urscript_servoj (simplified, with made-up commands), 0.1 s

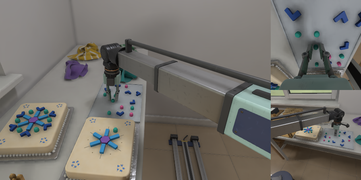R joints -6 85 188 188 0 -85 41, 876 93 30, 0 0 -100, -57 -82 0, 22. Torso joints 698. Base. Camera 208 379 538, 72 -44 -54, -51 -86 3
servoj([-0.1117, 1.4750, 0.188, 0.188, 0.0002, -1.4767, 0.7207])
rq_move(196)
set_torso([0.698])
set_base([0.000, 0.000, 0.0000])

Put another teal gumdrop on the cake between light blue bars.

servoj([-0.1116, 1.4642, 0.188, 0.188, 0.0003, -1.4656, 0.7208])
set_base([0.000, 0.000, -0.0001])
